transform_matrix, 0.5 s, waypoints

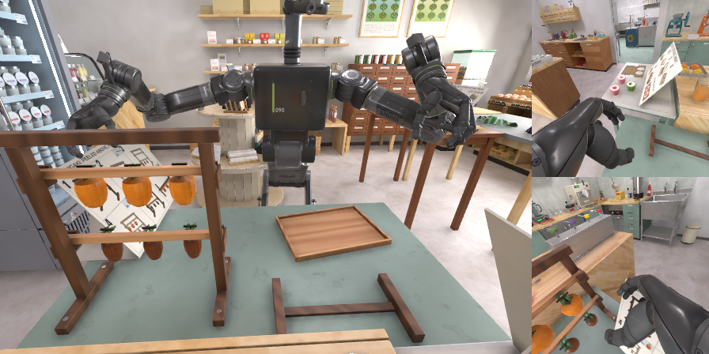R 535 -473 308, 54 41 -74, 46 -88 -15, 64, tips 15 7 125, 24 86 125, 6 87 125, -10 40 66, -21 39 59. L 521 302 342, 36 -35 -86, -71 -71 0, 51, tips 15 -14 125, 24 -80 125, 6 -80 126, -10 -40 66, -21 -39 59. Base. Camera 1063 -20 491, -90 -7 -43, -8 100 -1
right matrix: 0.705 0.460 0.540 0.535 0.258 -0.875 0.409 -0.473 0.661 -0.149 -0.736 0.308; gripper: 0.064; thumb: 0.015 0.007 0.125; index: 0.024 0.086 0.125; middle: 0.006 0.087 0.125; ring: -0.010 0.040 0.066; little: -0.021 0.039 0.059
left matrix: 0.609 -0.708 0.358 0.521 -0.613 -0.707 -0.353 0.302 0.503 -0.004 -0.864 0.342; gripper: 0.051; thumb: 0.015 -0.014 0.125; index: 0.024 -0.080 0.125; middle: 0.006 -0.080 0.126; ring: -0.010 -0.040 0.066; little: -0.021 -0.039 0.059
base: 0.000 0.000 0.000

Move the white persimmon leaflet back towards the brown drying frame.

right matrix: 0.891 0.043 0.452 0.374 -0.137 -0.923 0.358 -0.592 0.433 -0.381 -0.817 0.306; middle: 0.006 0.086 0.125
left matrix: 0.609 -0.707 0.358 0.521 -0.613 -0.707 -0.353 0.302 0.503 -0.005 -0.864 0.342
